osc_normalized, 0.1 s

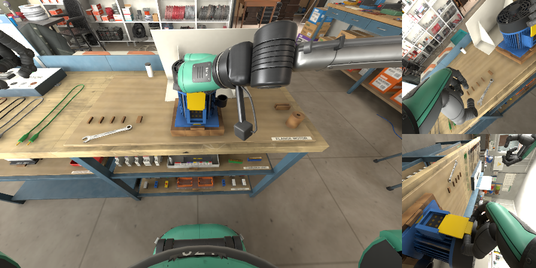R 473 1 202, 77 0 -64, 4 100 4, 15, tips 16 24 107, 17 64 109, 6 45 63, -10 43 56, -22 42 51. L 380 325 274, -1 0 -100, -98 18 1, 13, tips 17 -27 106, 18 -67 108, 6 -43 74, -10 -40 66, -22 -39 59. Base. Head -2 43. Camera 144 -3 411, 63 -2 -78, -3 -100 0

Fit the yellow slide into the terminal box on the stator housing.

[0.000, 0.001, -0.045, 0.000, 0.000, 0.000, 1.00, 0.000, 0.007, 0.000, 0.000, 0.000, 0.000, 0.000, 0.000, 0.000, 0.000, 0.000, 0.000, 0.000, 0.000, 0.000, 0.000, 0.000, 0.000, 0.000, 0.000, 0.000, 0.73, 0.000, 0.000, 0.000, 0.000, 0.000, 0.000, 0.000, 0.000, 0.000, 0.000, 0.000, 0.000, 0.000, 0.000, 0.000, 0.000, 0.000, 0.000, 0.000, 0.000]
